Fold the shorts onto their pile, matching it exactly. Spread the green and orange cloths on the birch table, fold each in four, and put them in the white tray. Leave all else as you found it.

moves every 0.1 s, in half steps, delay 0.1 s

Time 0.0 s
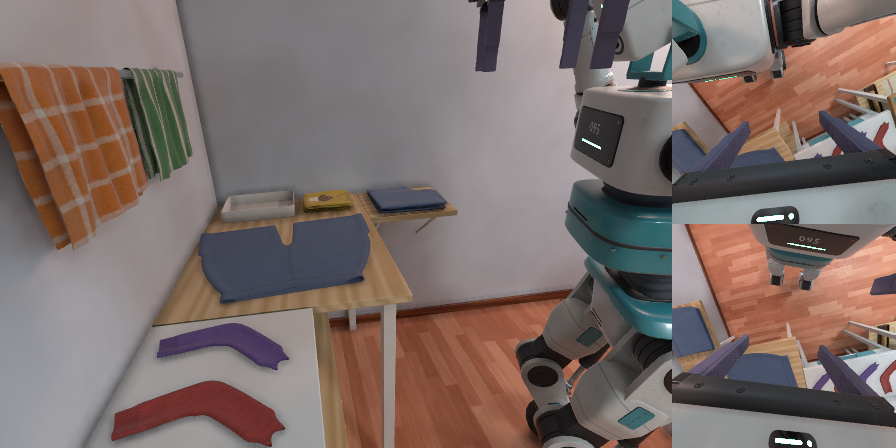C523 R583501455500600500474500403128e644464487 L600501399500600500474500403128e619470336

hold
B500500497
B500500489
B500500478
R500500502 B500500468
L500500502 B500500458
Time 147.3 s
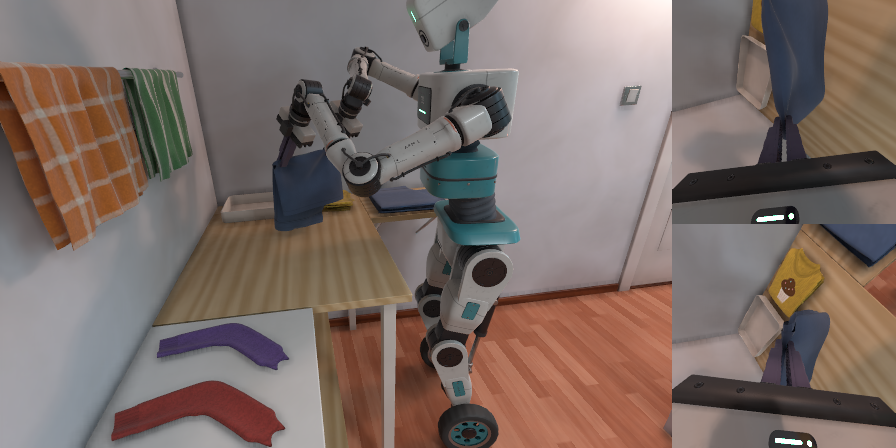C523 R490562558456579542554561442008e528489602 L455562526456579542554561442008e515553446

R487474513508482508500 L510474490506482508500
R487476513506480508500 L513474487506480508500
R486474511506480508500e521484523 L513476485508480508500
R486476511508482508500 L513476485508482508500
R486476509508482508500 L515476483506482506500
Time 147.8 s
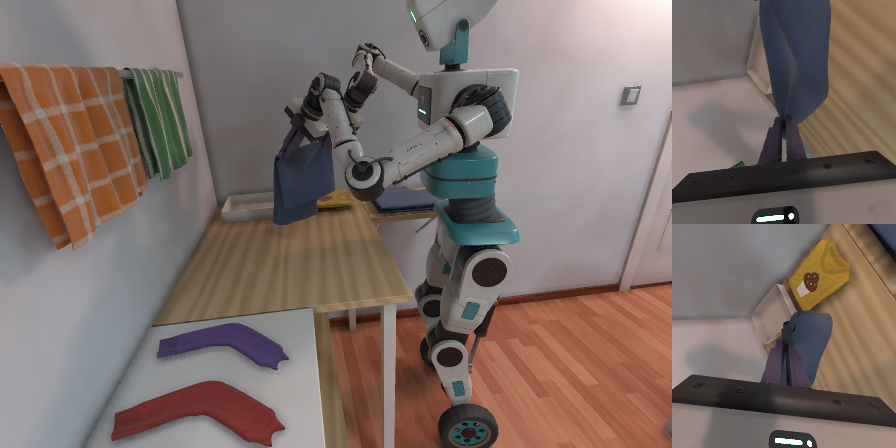C523 R486555561443573538559569457008e532486608 L458555523443572538559569457008e516555444

R488478509508482508500 L515478483506480506500
R490478508508484508500 L515480487506482508500e502500496
R494486504504490504500 L512488491504490506500
L504496496502496502500
hold
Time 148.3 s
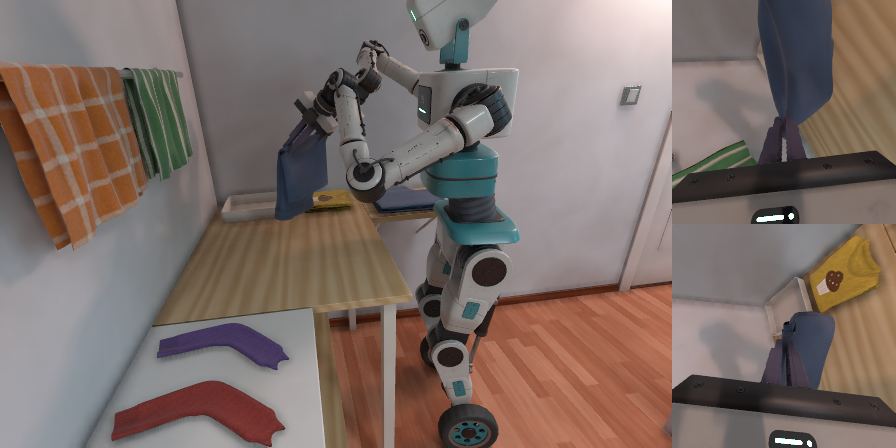C523 R484549563433567533560574471008e536484613 L462549519433567533560575470008e517556443

hold
hold
hold
R500498502
hold
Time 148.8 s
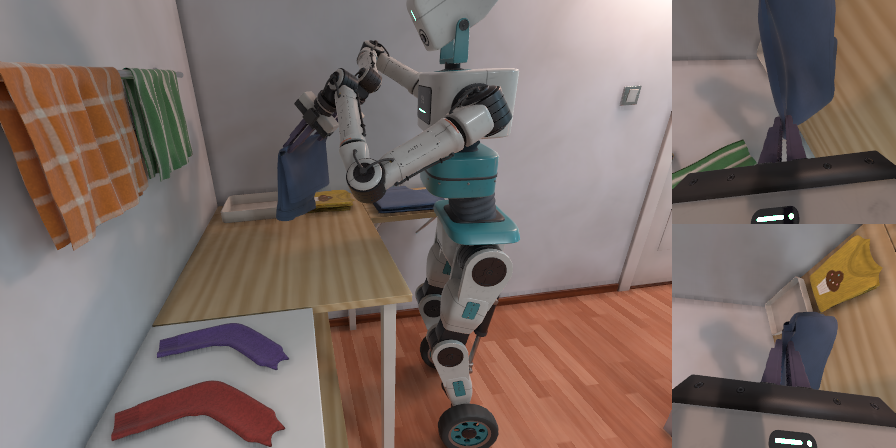C523 R483549563433567533560574470008e536484613 L462549519433567533560574471008e517556443

R500498502
L500498498
hold
hold
hold
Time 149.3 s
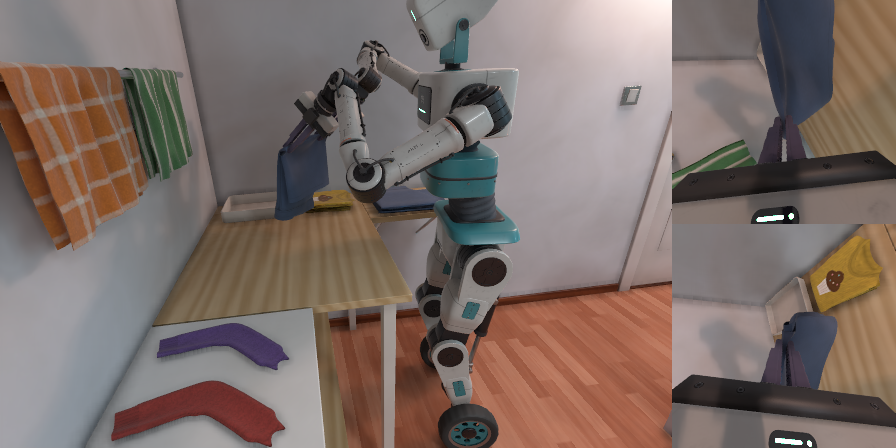C523 R483549563433567533560574470008e537484613 L462549519433567533560574471008e517556443

hold
hold
hold
hold
hold
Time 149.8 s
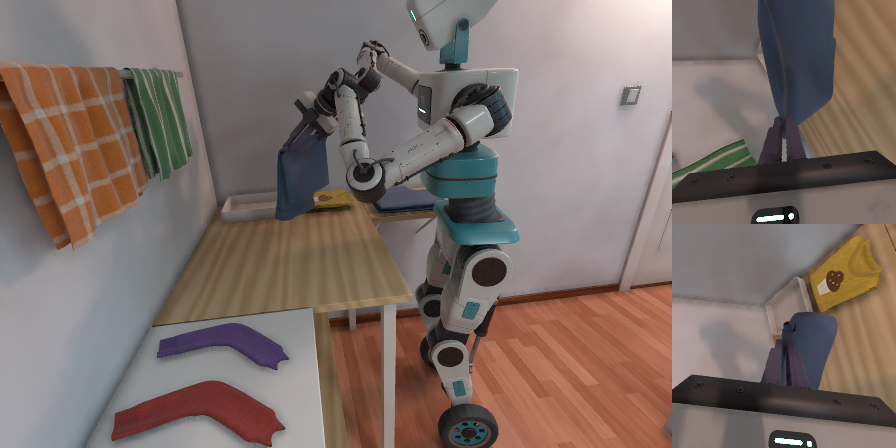C523 R483549563433567533560574470008e537484613 L462549519433567533560574471008e517556443

hold
hold
hold
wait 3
B500500497
B500500489
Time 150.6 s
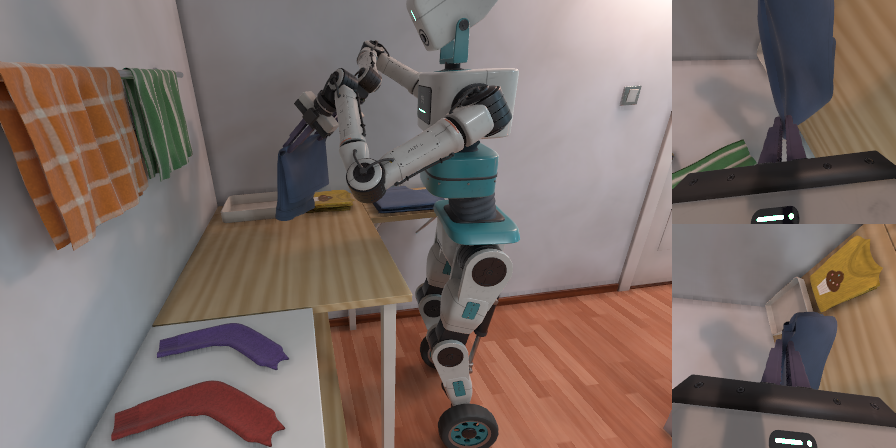C523 R483549563433567533560574470008e537484613 L462549519433567533560574471008e517556443

B500500478
L500500502 B500500467
R500500504 B500500457
L500498502 B500500449
R502500502 B500500441
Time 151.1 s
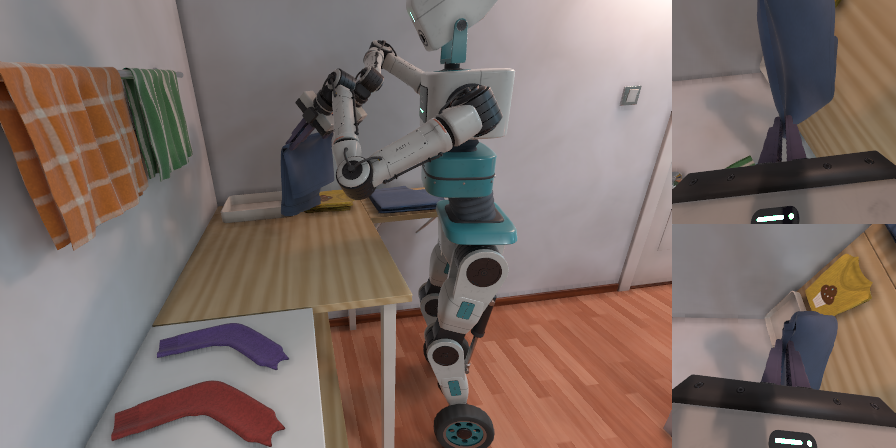C523 R489549575437567539557574465008e547484619 L463549533437567539557574465008e510556452

B500500434
R502498502 L502500500 B500500429
B500500426
L500498500 B500500424
L500498500 B500500424
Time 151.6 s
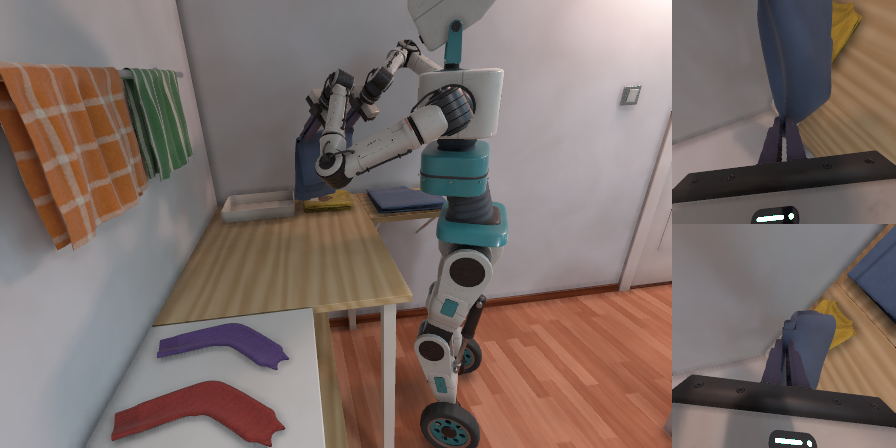C523 R508549602449567554546574451008e576484630 L472549568449567554546574452008e497556478

B500500425
B500500428
B500500432
B500500438
B500500445
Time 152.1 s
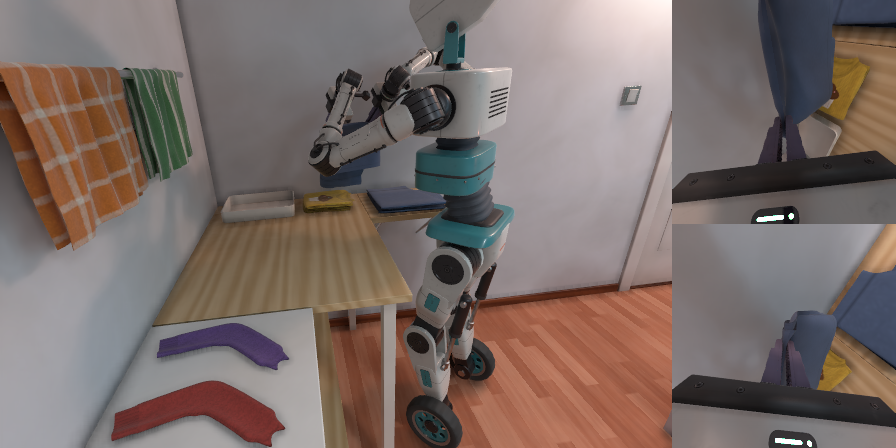C523 R537549625466567566530574440008e609484633 L493549603466567566531574441008e491556509

B500500454
L498498498 B500500463
R498500498 B500500473
B500500484
L496500496 B499500493
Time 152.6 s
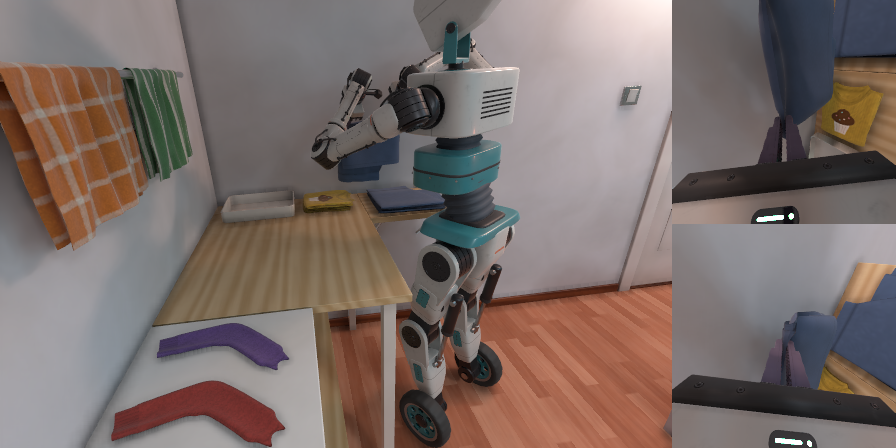C523 R556549634478567571520574436008e629484630 L509549620478567571520574436008e492556528

B493500490
R500498498 B481500477
R506496498 L504496498 B469501462
L508494498 B459502449
R506496498 B452503439
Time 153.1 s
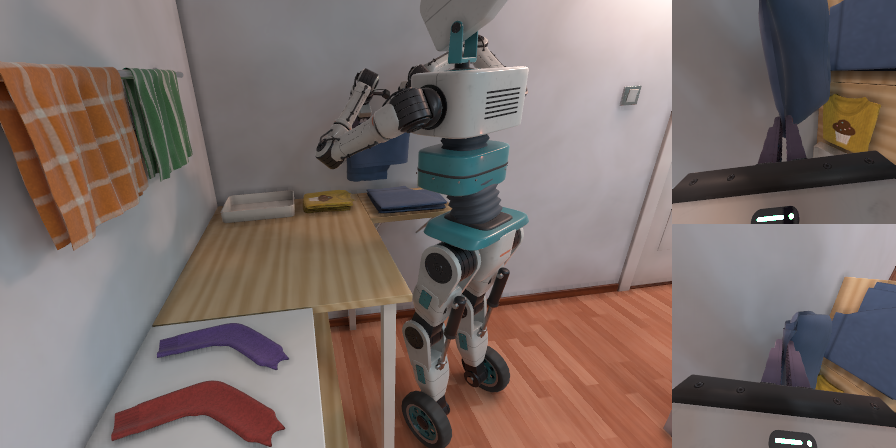C523 R569549632484567572515574435008e642484621 L521550621484567572516574435008e498556530

B447503433
L502498498 B445503431
B447503433
B451503438
B458503447
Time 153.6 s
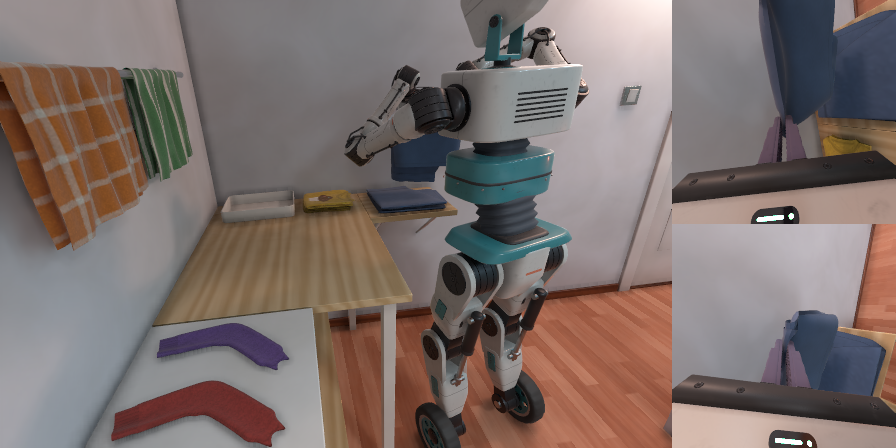C523 R616549611502567574498574433008e684484584 L567549613502567574499574433008e521556531

L496500500 B467502459
B479501473
R498502504 B491500487
R496502504500500500500 L494502504
R496502504
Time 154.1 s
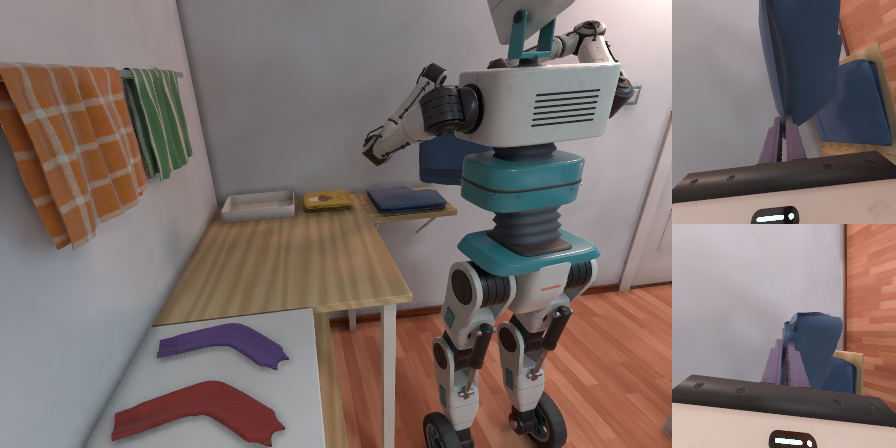C523 R639549595512567574489575434008e701484559 L590549603512567574489575434008e533556529

L498500500
hold
hold
hold
R500500500 L500500500
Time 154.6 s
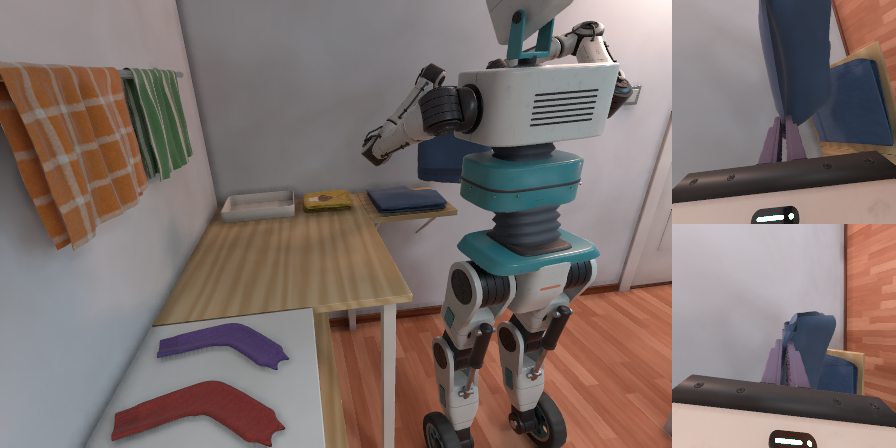C523 R638549596512567574489574434008e701484559 L589549604512567573489574434008e533556530

hold
hold
hold
hold
hold
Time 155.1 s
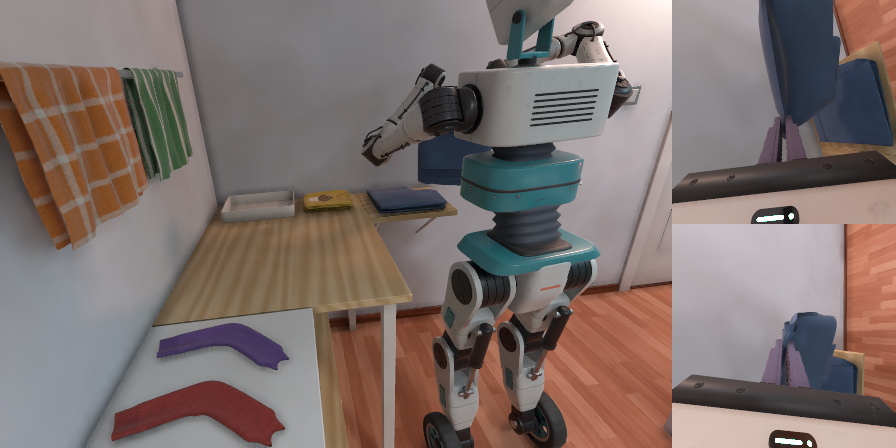C523 R638549596512567574489574434008e701484559 L589549604512567573489574434008e533556529

hold
hold
hold
hold
hold
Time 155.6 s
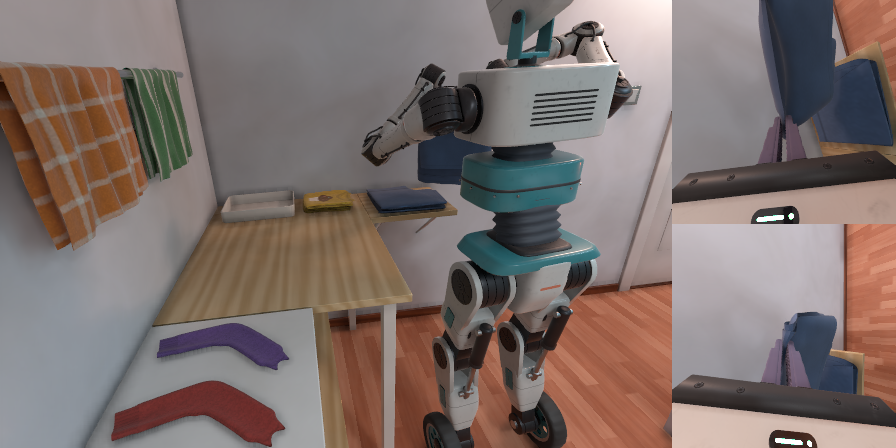C523 R638549596512567574489574434008e701484559 L589549604512567573489574434008e533556529

hold
hold
hold
hold
hold
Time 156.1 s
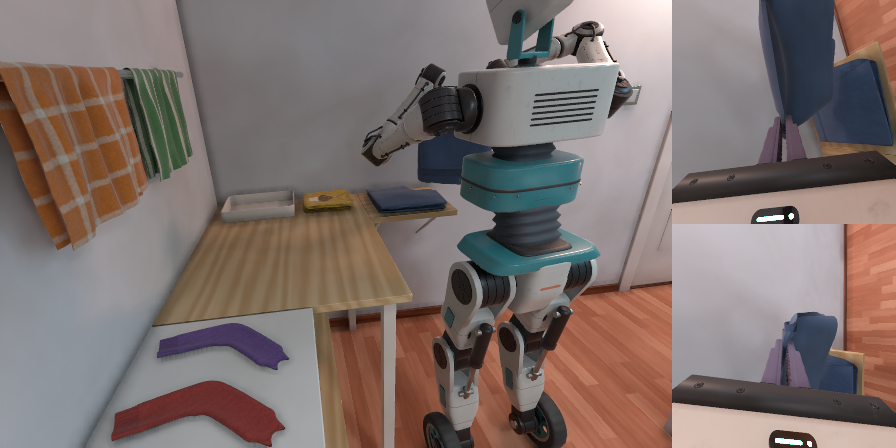C523 R638549596512567574489574434008e701484559 L589549604512567573489574434008e533556529

R488502511500498500500 L488502507500498500500
R477504521500496500500 L477504515500496500500
R471508527500496500500 L469506519500496500500
R469508531502494500500 L469508521502494500500
R468508534502494500500 L467508524502494500500
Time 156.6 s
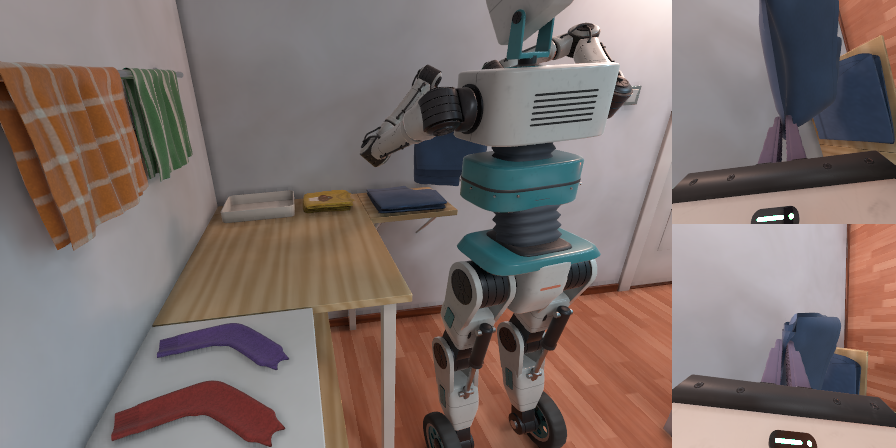C523 R634550600510567573491574434008e698485561 L585550607511567573491574433008e531556528

R464510536500494502500 L463508524500494500500
R460508538500492502500 L459510526500494500500
R460510538500492500500 L459510528500494502500
R460510540502492500500e472506507 L459510528500492502500
R458510542502492502500 L457508528502492500500
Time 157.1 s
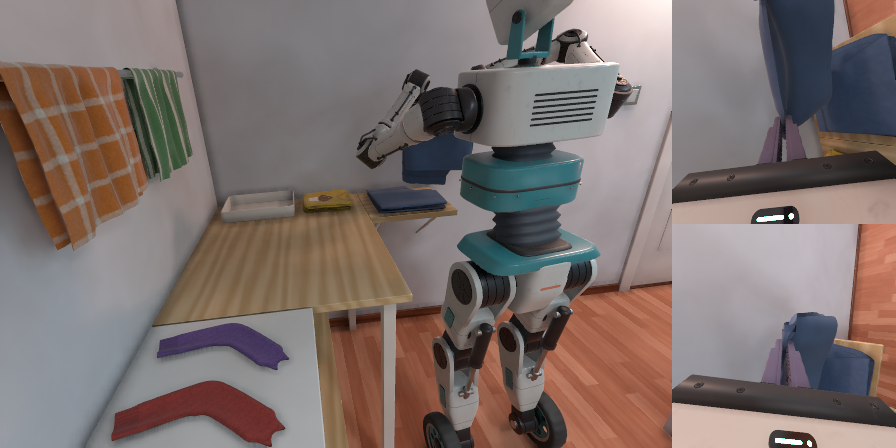C523 R623553610506567574495574433008e692489564 L575553614506567574495574433008e528557526

R456508542500492502500 L457510528502492500500
R456510542500492500500 L457510530500492500500
R458510542502492500500 L455510530500492500500e488492497
R458510540502492500500 L457508528502494502500
R458510540502492502500 L459510526502494502500
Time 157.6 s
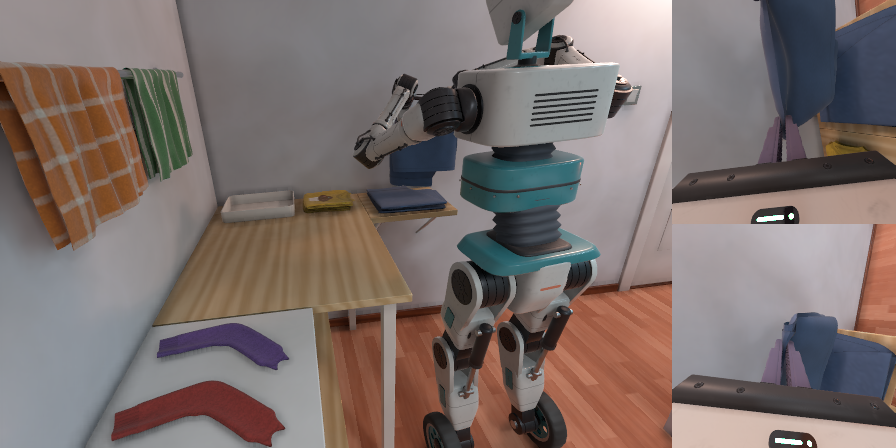C523 R611556622500567574500574433008e684493566 L562556622500567574501574433008e525556525

R460508540500492502500 L459510528500492500500
R462508538500492500500 L461508528500492500500
R464508536502492500500 L463506524502494500500
R466508534502494502500 L463506522502494500500
R467508530500494502500e472510501 L465508522500494502500
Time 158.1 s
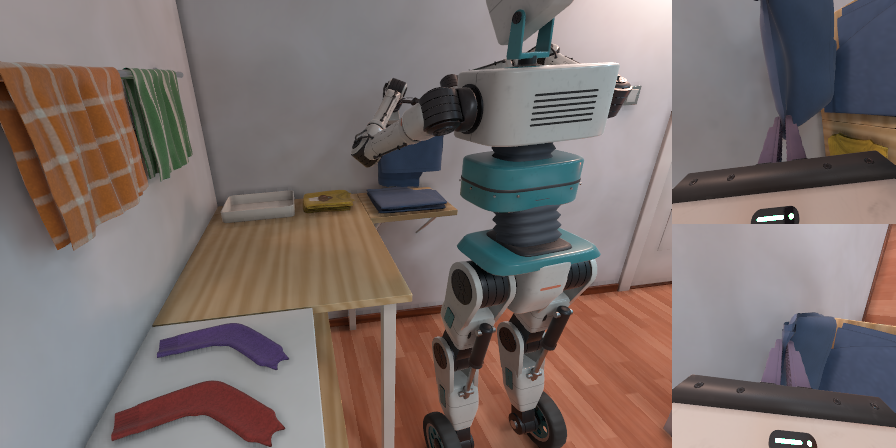C523 R600559633495567574505574433008e675498568 L551559630496567574505574433008e524555525

R471506527500494500500 L471506521502494502500
R477504525502496500500 L477504515502496500500
R487502515 L486502509500498500500
L494500502
hold
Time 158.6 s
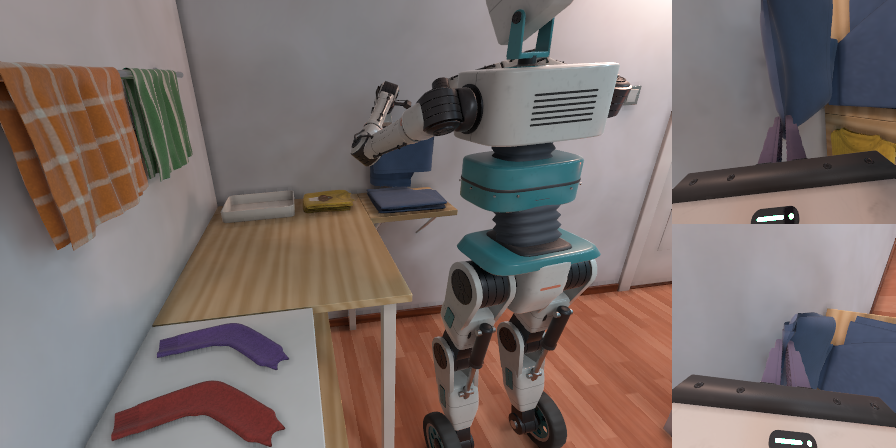C523 R593561640492567574507574433008e669501568 L544561634492567574508574433008e524554525

hold
R500498500
hold
hold
hold
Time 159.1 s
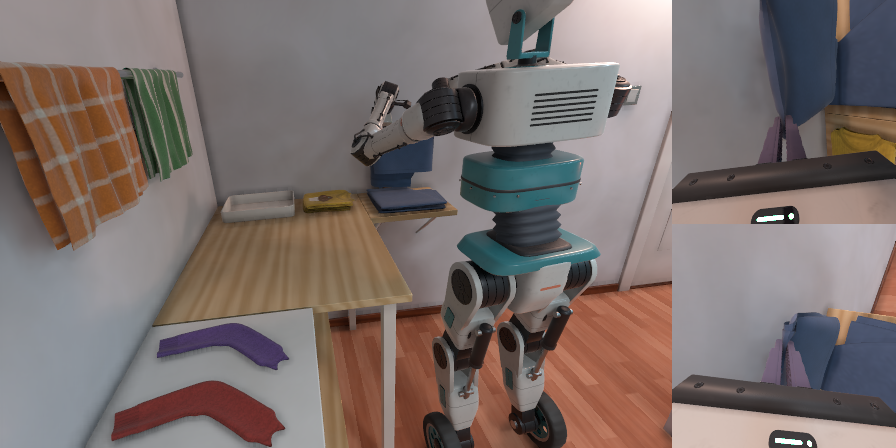C523 R593561640492567574507574434008e669501568 L544561634492567574507574433008e524554525

hold
hold
hold
hold
hold
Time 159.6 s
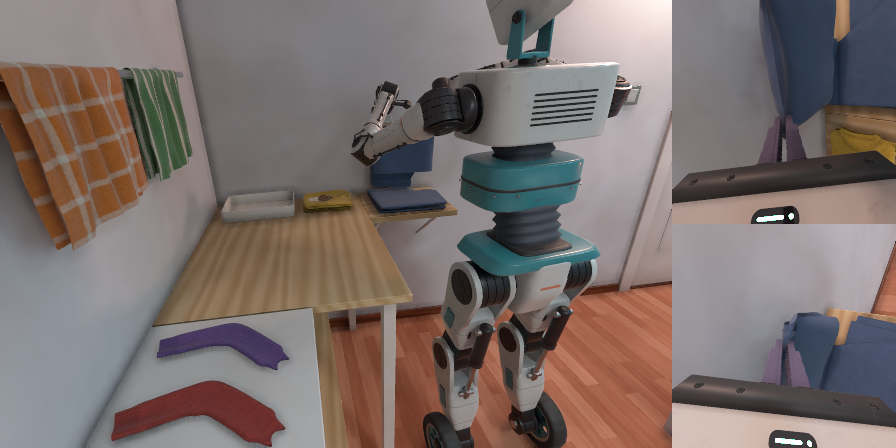C523 R593561640492567574507574434008e669501568 L544561634492567574507574433008e524554525

hold
hold
hold
hold
hold
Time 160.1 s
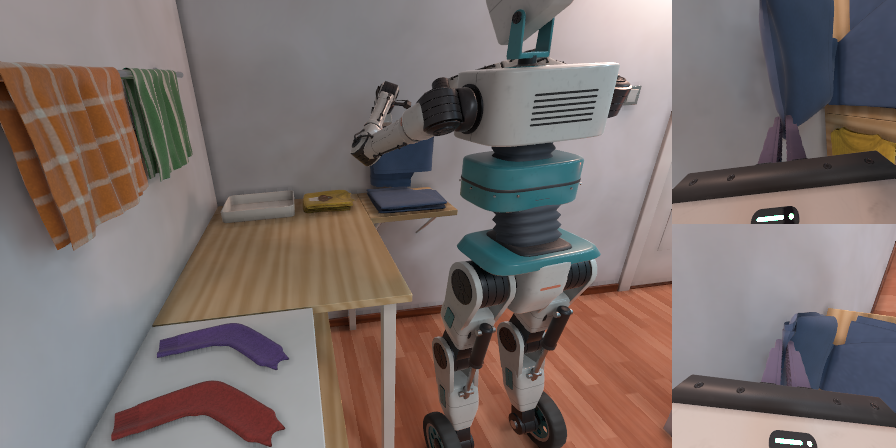C523 R593561640492567574507574434008e669501568 L544561634492567574507574433008e524554525

hold
hold
hold
hold
hold
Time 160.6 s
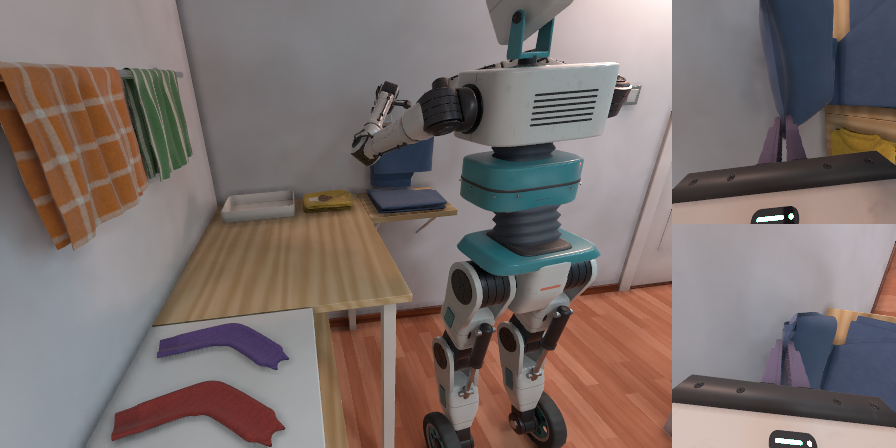C523 R593561640492567574507574434008e669501568 L544561634492567574507574433008e524554525

hold
hold
hold
hold
hold
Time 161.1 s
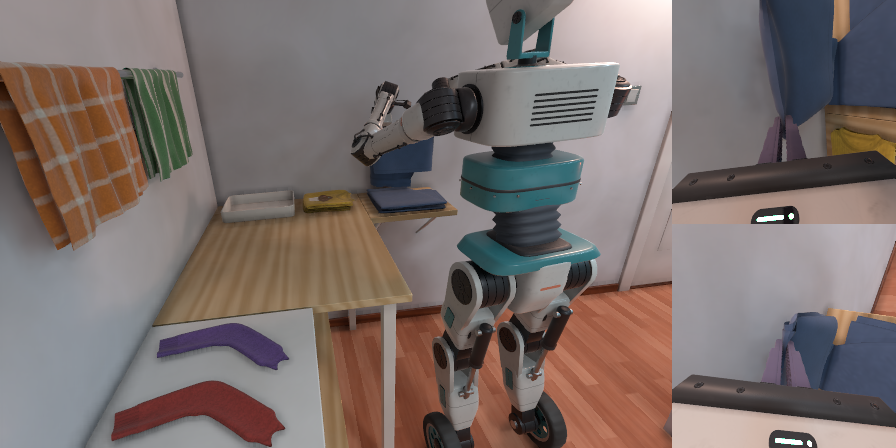C523 R593561640492567574507574434008e669501568 L544561634492567574507574433008e524554525

R493498514 L493496514
R487496531500498500500 L485496529502498500500
R485498533 L483496531
R487498527 L487496525
R491498518 L491496516
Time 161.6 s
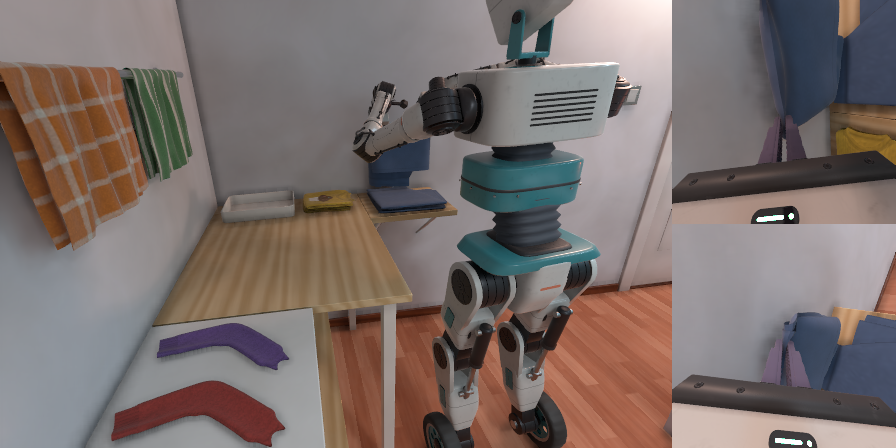C523 R590561646491567574508574433008e666503568 L541561640492567574508574434008e526552527

R495500512 L494500510500498500500
R498504504 L498504504
R500510498 L500508498
R502518494 L500516494
R502524492 L500522492e489512488
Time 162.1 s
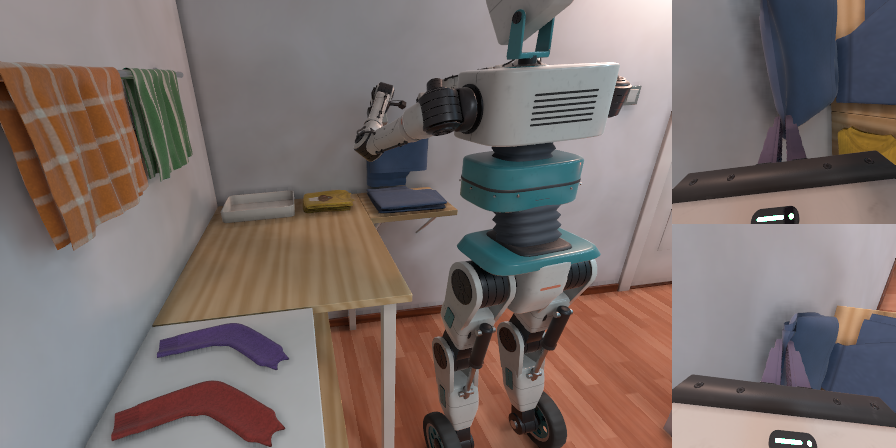C523 R589562647491567574508574433008e663505568 L540562641491567574509574433008e527551528

R502526490 L502528490
R502526490 L499528488
R501526488e506502500 L501526486
R503524484500498500500e504500502 L501524484
R503522480 L501524480
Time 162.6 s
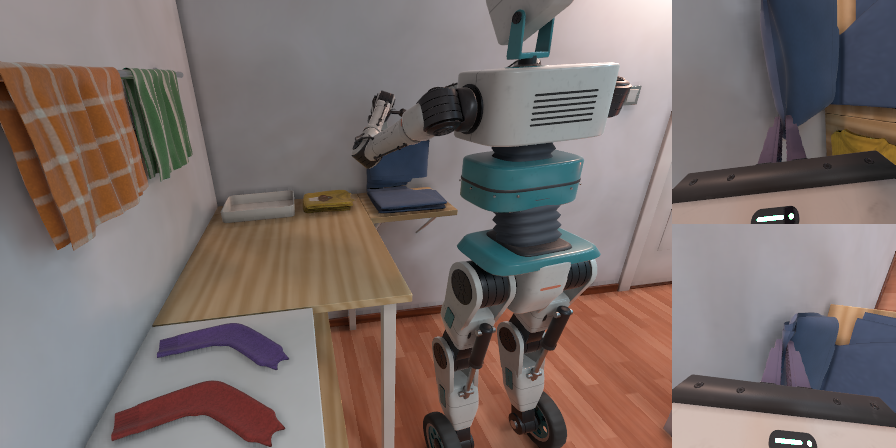C523 R589570644491567574508574434008e664507569 L541570638491567574509574434008e525556525

R503524476 L503524476
R505526474 L503524474
R505524470 L503526470
R504526466 L505526468
R505524468 L505524468
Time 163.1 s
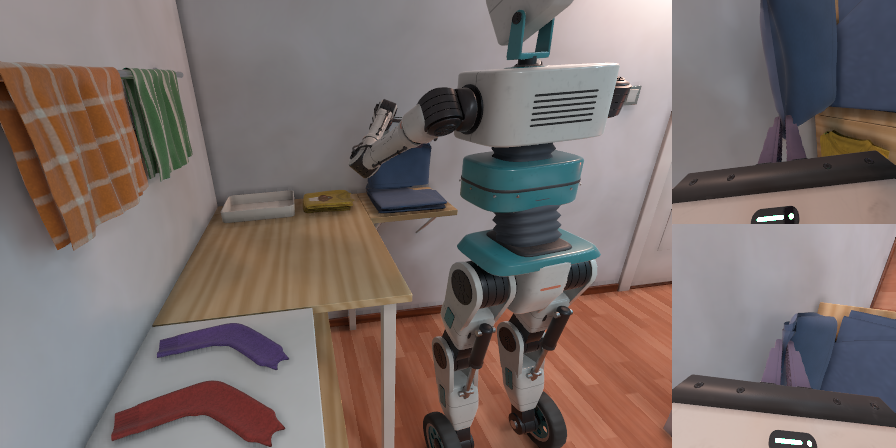C523 R590577637490567574508574434008e666509570 L542577631491567574509574434008e522562519

R503514480 L503516480
R502504494
hold
L500498500
hold
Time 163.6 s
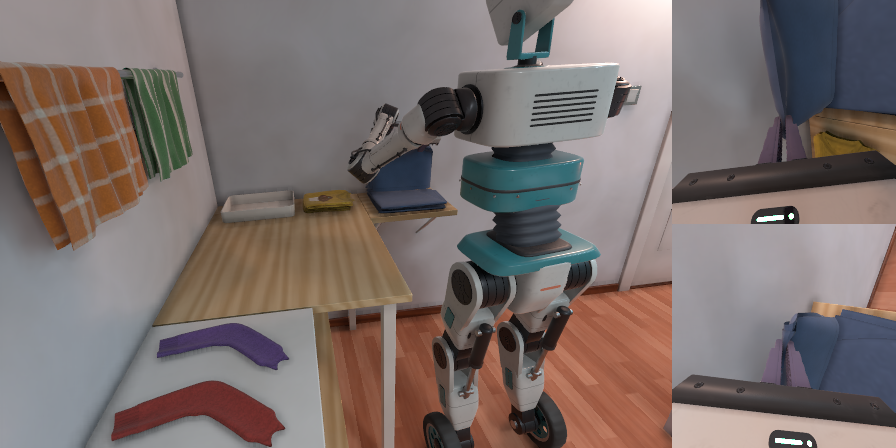C523 R591579634490567574508574434008e667509570 L542580628491567574509574434008e521565515

hold
hold
L498498500
R498500500
hold
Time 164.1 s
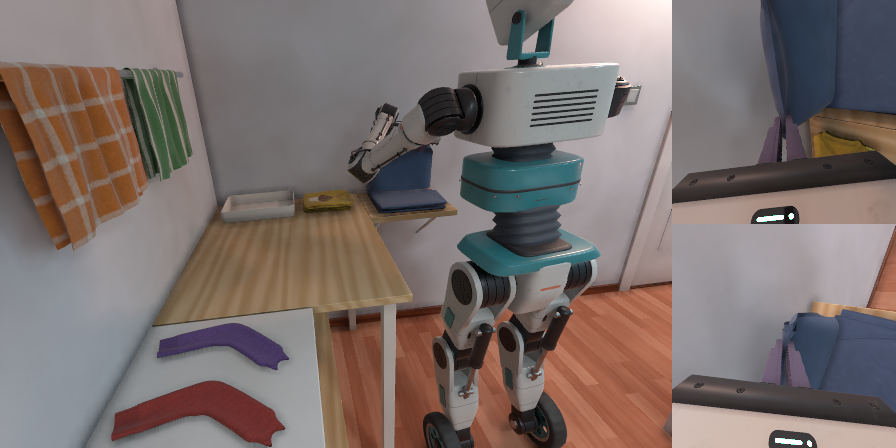C523 R591579634490567574508574434008e667509570 L542579628491567574509574434008e521565515

hold
hold
L500500500
hold
hold
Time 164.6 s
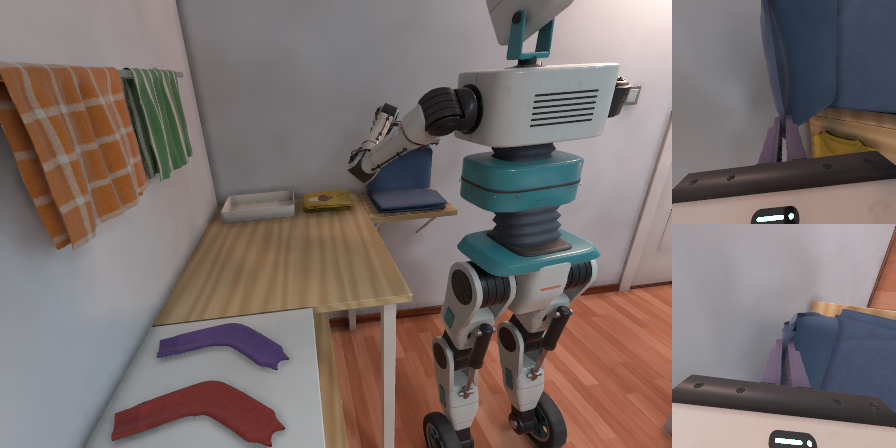C523 R590580634490567574508574433008e667510570 L542579628491567574509574434008e520565515

hold
R504510490 L502512490
R505524480 L503524480
R505530474e496504500 L503528474e487514475
R505528474e498502500 L503528472
R503528472502500500500 L503530472502500502500
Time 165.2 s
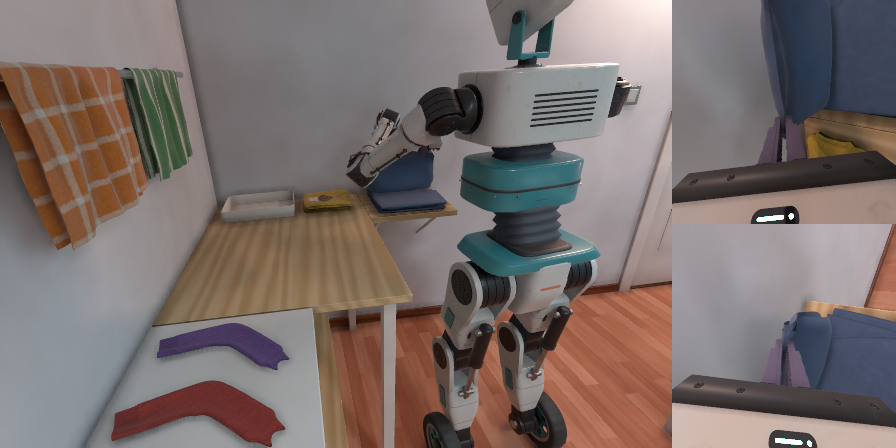C523 R591585629490567574508574434008e667511570 L543584623491567574509574434008e519568512

R505530472504502500500 L503530474
R505530472 L503532472504500500500
R503532472502500500500 L505532470
R503532470504500500500 L503532470504500500500
R505532470504500500500 L505530470
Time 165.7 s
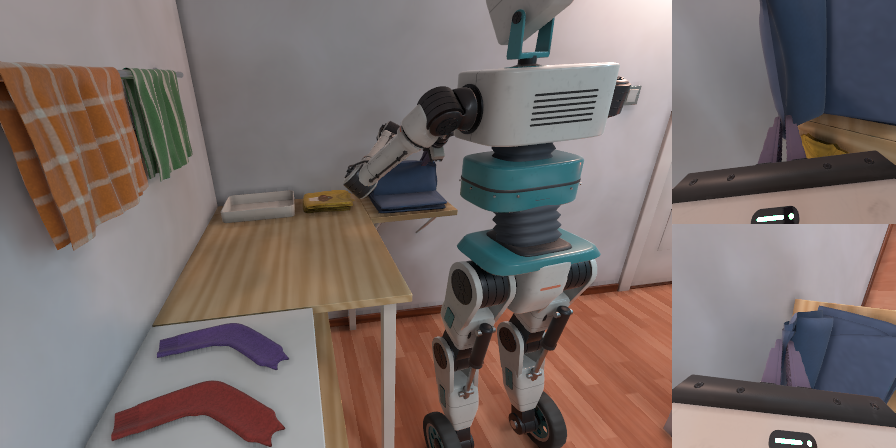C523 R592593621491565576508576436008e666514570 L544593615491565576508576436008e517573502

R505532468504500500500 L503532468504500502500
R505532468504500500500 L505534468
R504534466504500500500 L505536468502500500500
R505532468 L503532470504500500500
R501520480e492510498 L501520480
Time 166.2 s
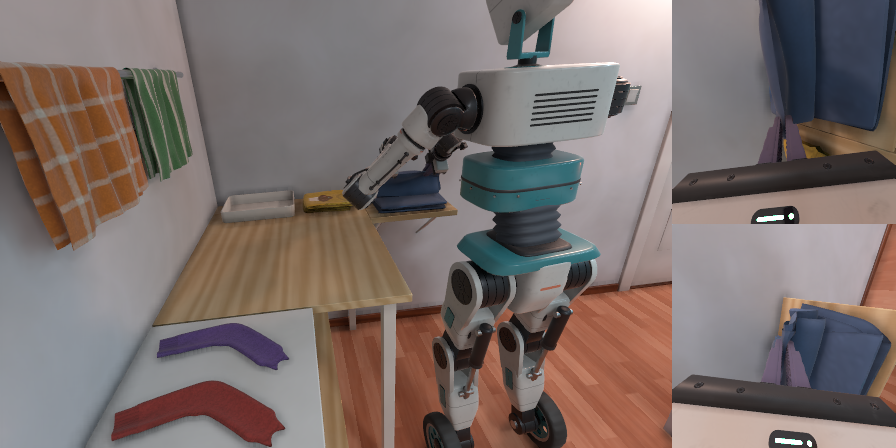C523 R594602612490562578508578438008e663520570 L545602606490562578508578438008e516578491

R500506494e494496498
Le494494502
hold
hold
hold
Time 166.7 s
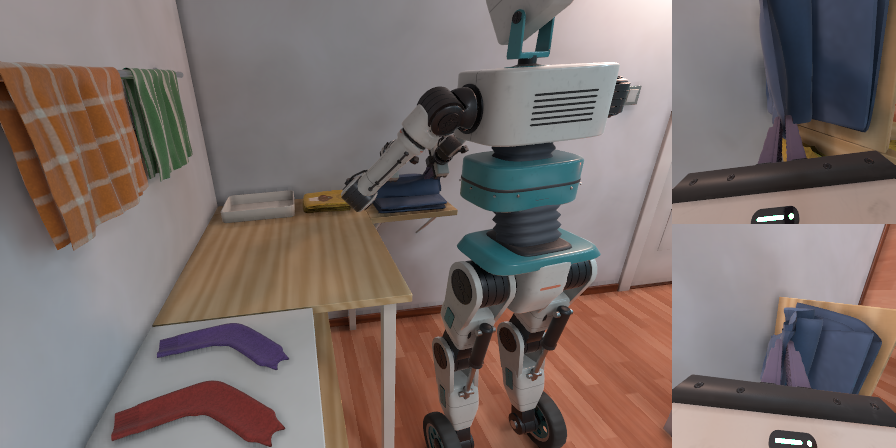C523 R594604611491562578508578438008e662521570 L545604605490562578508579439008e515579488

hold
hold
R500500500502500502500 L500500502
hold
L500500500
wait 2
R503508484502500500500 L501510482502500500500
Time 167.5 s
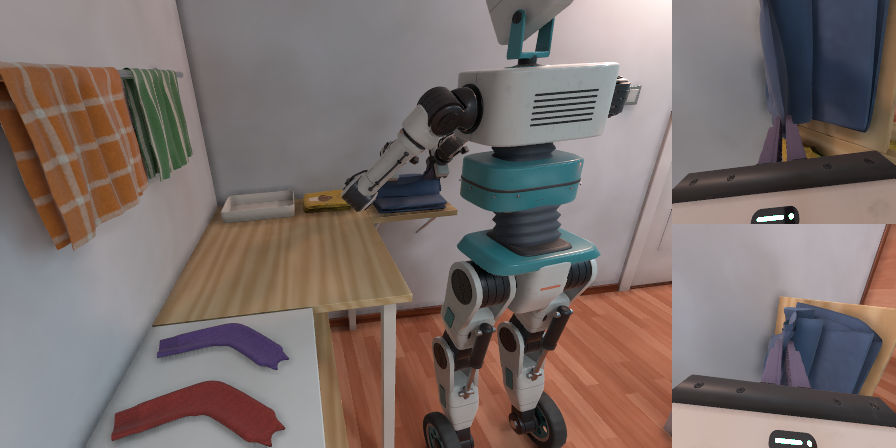C523 R594604611490561578507579439008e662522570 L545604605490562578508579439008e515579488

R505516468504500500500 L504518466504500500500
R504520462504500500500 L504520462506500502500
R504520464504500500500 L502520464
R502520466506500500500 L503520468504500500500
R503522468 L503520472506500500500
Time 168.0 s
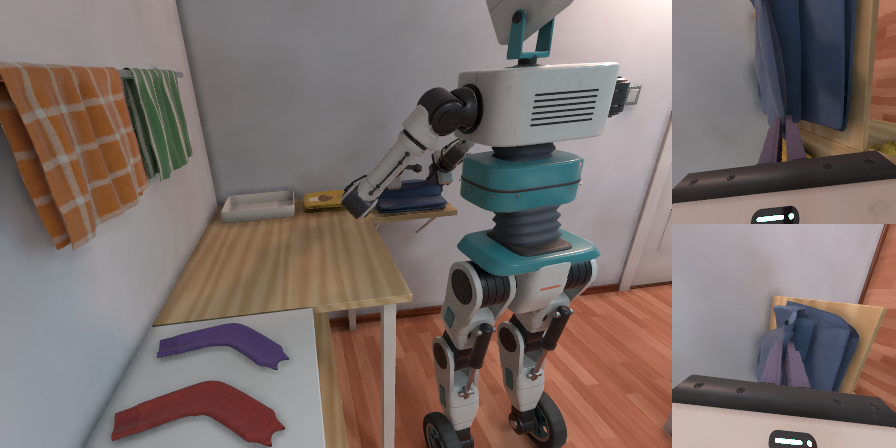C523 R595609602490559580508581442008e660525569 L546609596490559580507581442008e514581480

R503520472504502500500 L503520472
R503520474 L503520474502500502500
R503520476502500500500 L503520476
R503520476502500500500 L503520478502500500500e495498474
R503520478504500500500 L503520480504500500500
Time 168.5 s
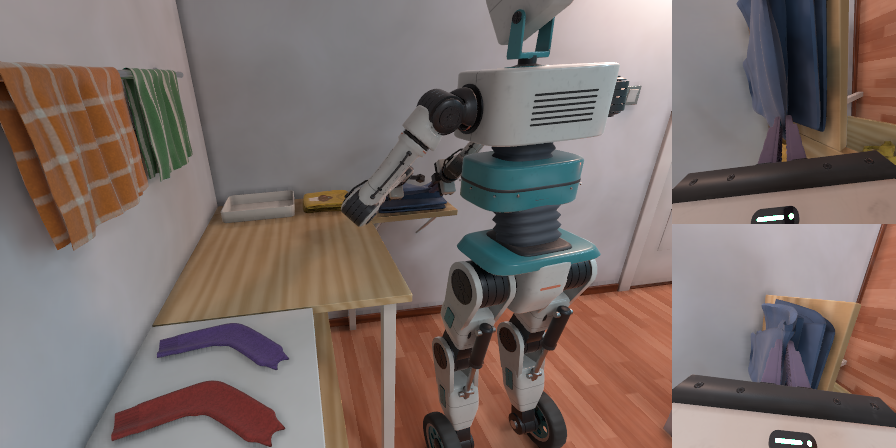C523 R596615594490557582507582444008e656532568 L547615588490557582507582444008e514582470

R503520480e486516493 L503520480
R503520484502500502500e488516493 L503520482502502500500
R501518484e490518492 L501518486
R502512492e494508496 L500512492502500500500
R502504498e496502498
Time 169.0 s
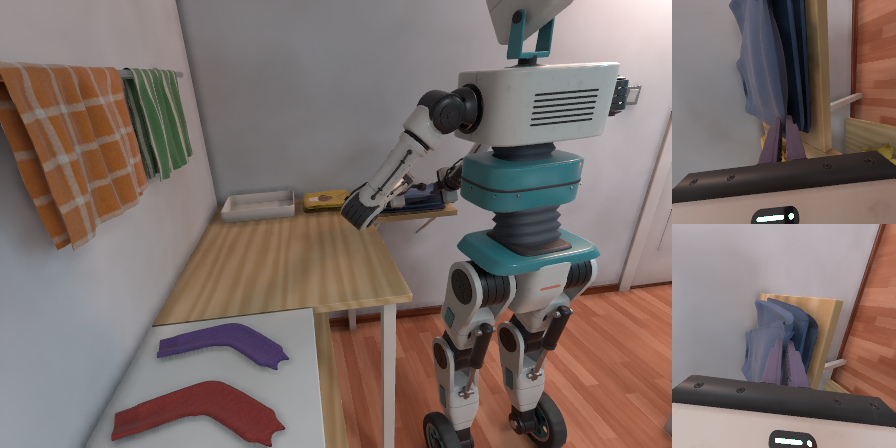C523 R596620589489555583506584446008e653537566 L547620584490555583506584446008e514582464

R500500500e500500500
hold
hold
R502504502 L502502500
R502508502 L502506502
R502510502 L502508502
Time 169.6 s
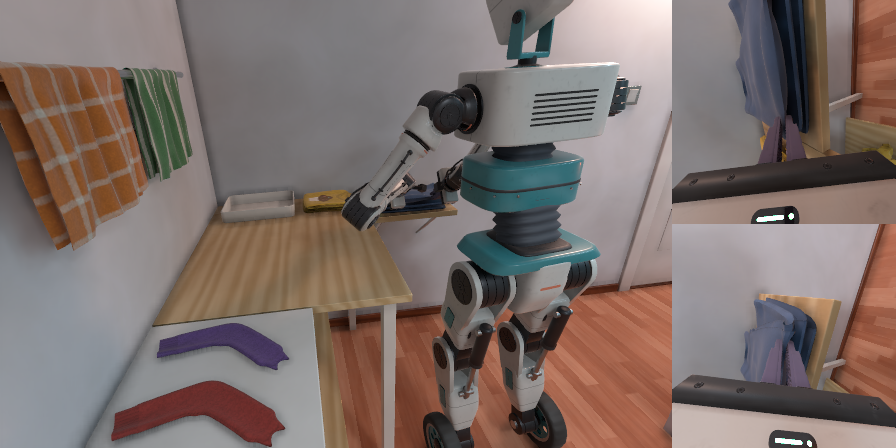C523 R596620589490555583506584446008e653537566 L547620584490555583507584446008e514583464

R502508502e508516500 L502508502
Re508516500
hold
L500500500
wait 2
R500498504500500500508 L500498502500500500509
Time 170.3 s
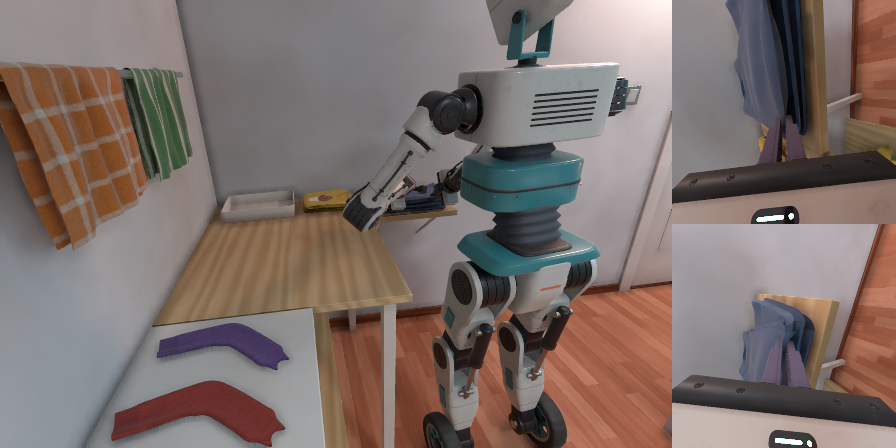C523 R596621590489555583506584446008e654539566 L548622584490555583507584446008e515583464

R500494506500500500518 L500494506500500500519
R500492506 L500490508
R500492504 L500490504
R500494494 L500496492
R501496482 L501496482
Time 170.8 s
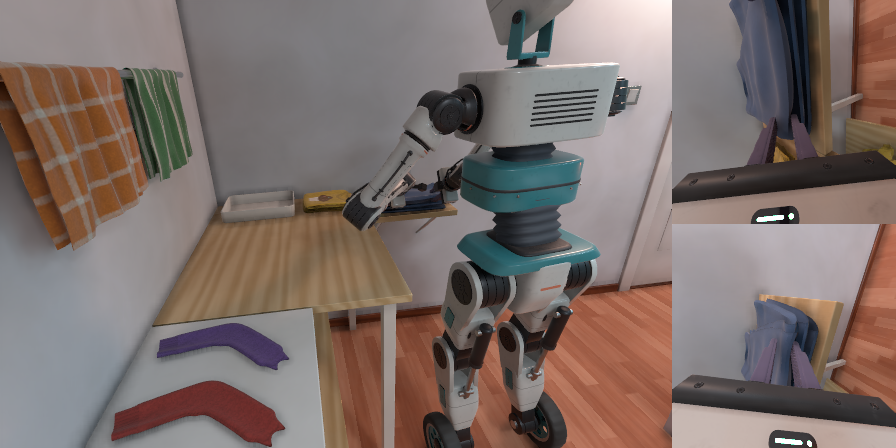C523 R597620591489555583507584445026e655538566 L548620585490555583507584446027e515583465

R503494474 L501496474
R503490470 L503492472
R501486472 L503486474
R501482478 L501482478
R501480488494502498500 L499478488492500500500e482486511
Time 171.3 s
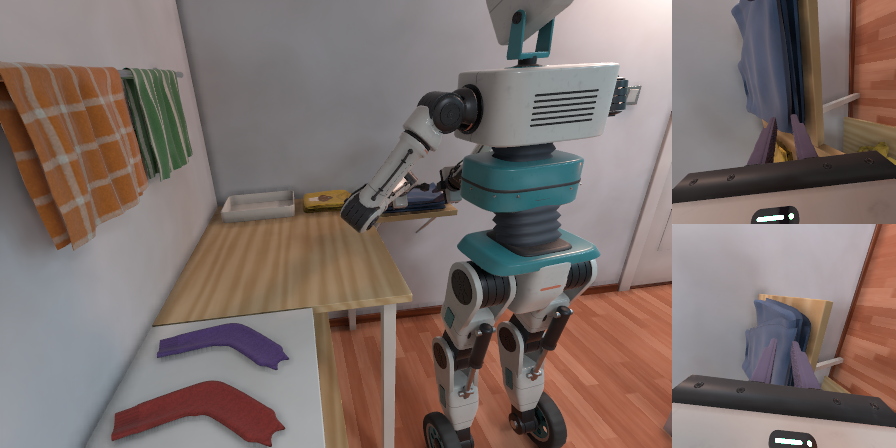C523 R597617583489555583507584445026e654538566 L548617578490554583507584446027e514582459

R502478496484502497500 L500478496484500499500e480484535
R500474502478502497500 L500474502478500497500
R500470504476500497500 L500472502474500497500
R500470506474500497500 L500470504474500497500
R500470508472502497500e537458512 L500468508472500497500
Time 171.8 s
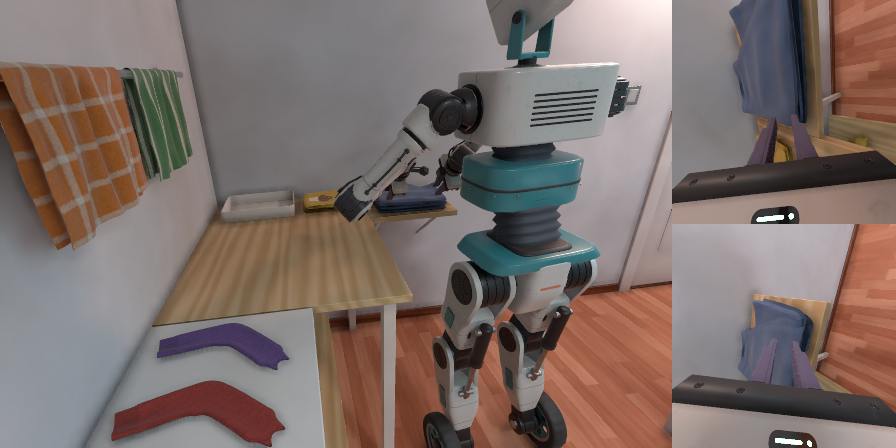C523 R597610583492569572508572432026e659531569 L548610577492569572508573432027e509578468

R498468510472500497500 L498468510470502497500
R497468514472500497500 L499468512470502497500
R497470520470500497500 L497470518470500497500
R497470524470500497500 L497472526472500497500
R497472530474500497500 L497474530474500497500
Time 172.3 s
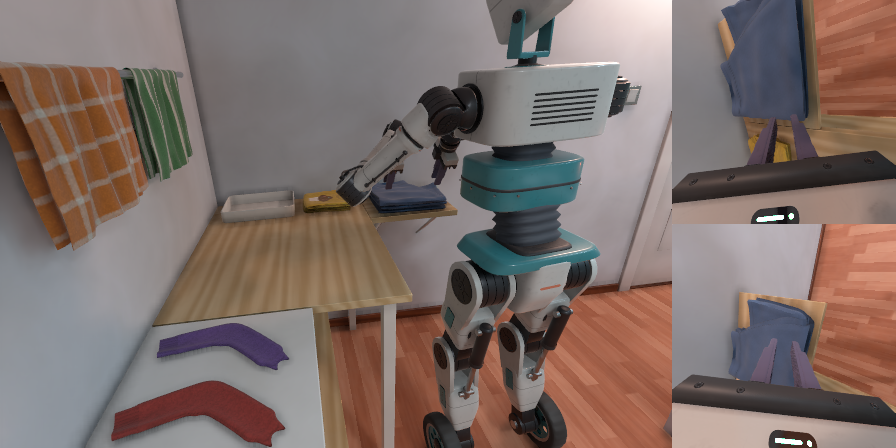C523 R597601587494586550510550414026e669521571 L548601581495586550509551414027e511575489

R497476532476500497500 L495474532474498497500
R497478530478500499500 L495478530478498499500e517466571
R495482526482500499500 L497482528482500499500e508462554
R497490516490500498500 L499488516490500498500e503474530
hold
